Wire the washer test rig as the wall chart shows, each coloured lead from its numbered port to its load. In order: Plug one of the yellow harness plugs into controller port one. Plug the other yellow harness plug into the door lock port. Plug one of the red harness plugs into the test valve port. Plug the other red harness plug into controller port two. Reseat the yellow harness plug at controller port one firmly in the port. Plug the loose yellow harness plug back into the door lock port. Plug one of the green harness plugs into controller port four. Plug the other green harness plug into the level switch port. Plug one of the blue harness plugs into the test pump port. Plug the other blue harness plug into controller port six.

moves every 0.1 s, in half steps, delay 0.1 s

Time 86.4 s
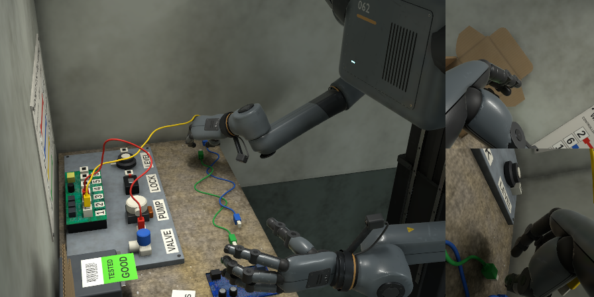C530 R487685582488575565401483502012t517527623i525566625m506544575r487540566e597628582 L517645428421493561561504579096t517513622i529394623m506393625r482393621e653629432

R483502475470506491500
R482502474468506489500
R483502472467506488500
R483504472467508488500
R482504474468508489500
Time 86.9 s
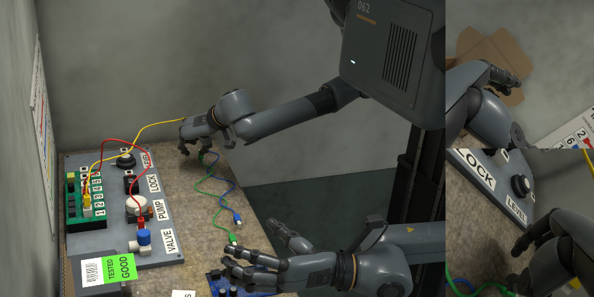C530 R483687574501592540401496512012t517527623i525566625m506544575r487540566e591633579 L517645428421493561561504579096t517513622i529394623m506393625r482393621e653629432

R482504474468506489500
R483502475468506489500
R484502477469506486500
R484504477470506485500e465508505
R488502479471504482500e464506506
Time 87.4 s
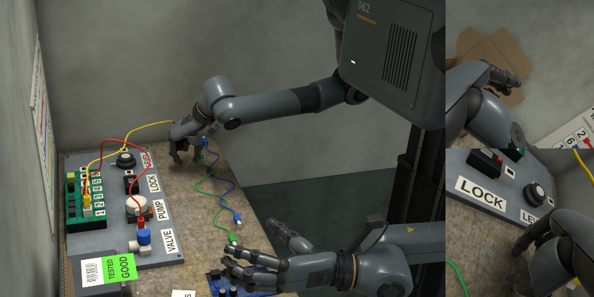C530 R479688566515598511402513516012t517527623i525566625m506544575r487540566e583636578 L517645428421492561561504579096t517513622i529394623m506393625r482393621e653629432

R491500482471504480500
R493500485474502477500
R494498487476500476500
R496498488477502475500
R496500488477502475500
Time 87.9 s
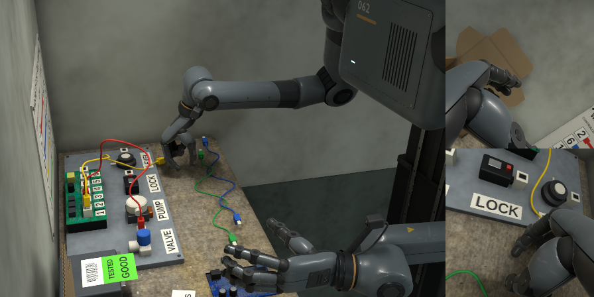C530 R478688561536592487408538512012t517527623i525566625m506544575r487540566e572637577 L517645428421493561561504579096t517513622i529394623m506393625r482393621e653629432

R496500488477500475500
R496498488477500475500
R497498490478500479500
R498500491482500484500
R499500496491500489500
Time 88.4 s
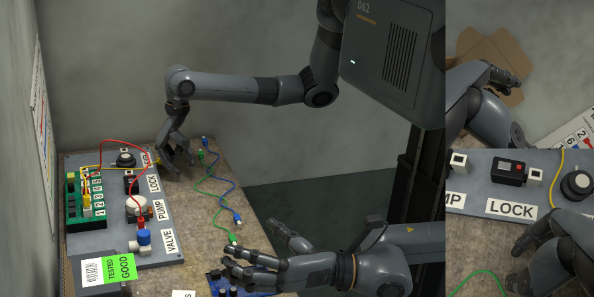C530 R478688557555578469419558502012t517527623i525566625m506544575r487540566e561638576 L517645428421493561561504579096t517513622i529394623m506393625r482393621e653629432

hold
hold
R511482481505498503500
R520464461512494508500
R528454442517490512500
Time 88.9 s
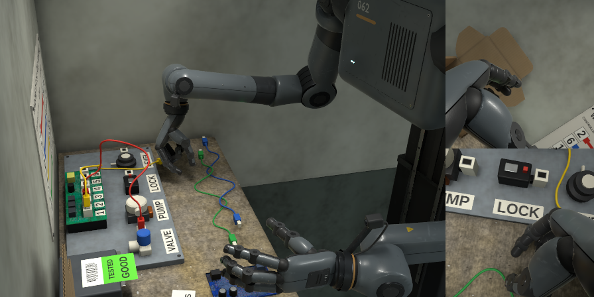C530 R480684553555579473418557502012t517527623i525566625m506544575r487540566e563638576 L517645428421493561561504579096t517513622i529394623m506393625r482393621e653629432

R530448425521488514500
R530452415524486514500
R526458408525484516500
R522462403525484516500
R521466399527484514500
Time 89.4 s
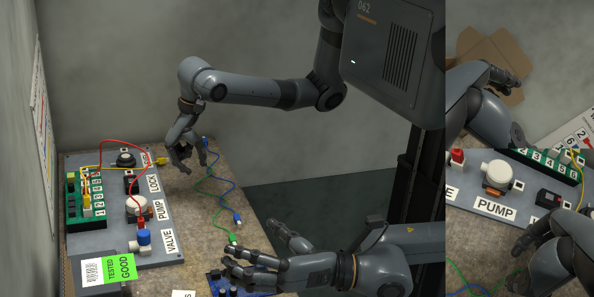C530 R487671530543590500410543502012t517527623i525566625m506544575r487540566e565639573 L517645428421492561561504579096t517513622i529394623m506393625r482393621e653629432

R516468398528484516500
R504470399527484517500
R492476404527484517500
R478480408527484517500
R460484414527484517500
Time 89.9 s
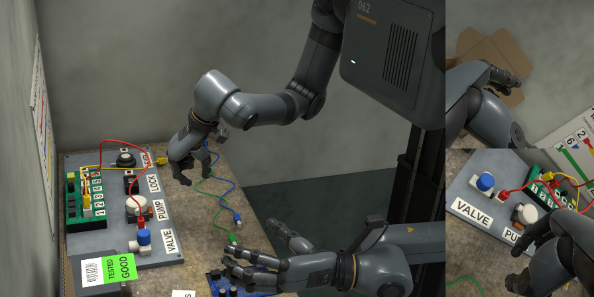C530 R487664504525592530404527497012t517527623i525566625m506544575r487540566e548640560 L517645428421493561561504579096t517513622i529394623m506393625r482393621e653629432

R444488420527484517500
R431492430527484517500e414472440
R421496440527484517500
R413500454527482517500
R407504467527482517500
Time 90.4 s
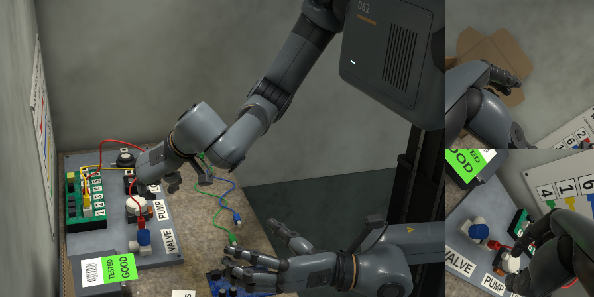C530 R467662486503583556402512487012t517527623i525566625m506544575r487540566e526633543 L517645428421493561561504579096t517513622i529394623m506393625r482393621e653629432

R404508482525484518500
R403512498524484517500
R406518511522484515500
R415520522520484515500
R432524534517488512500
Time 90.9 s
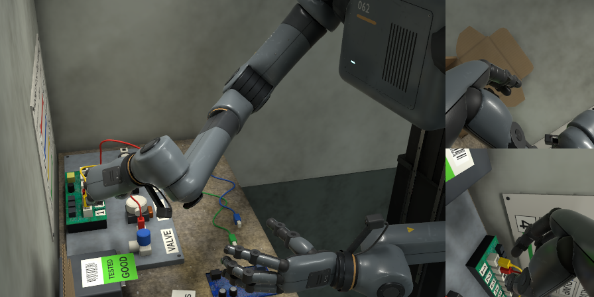C530 R440664486482566573403501475012t517527623i525566625m506544575r487540566e515623536 L517645428421493561561504579096t517513622i529394623m506393625r482393621e653629432

R448526541513490510500
R464524544509492508500
R476522540507494505500
R487514523
hold
